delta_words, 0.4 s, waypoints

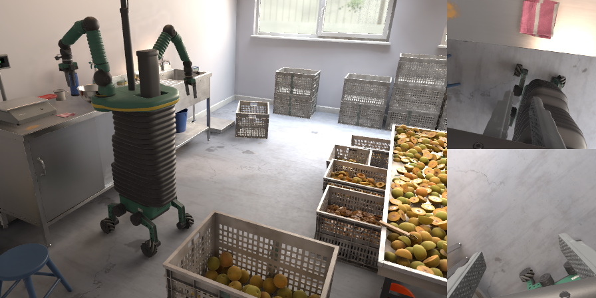R -254 691 2732, 10 99 7, 61 0 -79, 100. L -1019 510 2264, 1 100 0, 54 -1 84, 24. Base. Camera 1663, 1 39 92, 100 -1 0

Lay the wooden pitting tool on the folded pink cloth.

R right 1 tipaway 0 L right 1 tipaway 0 B441446432
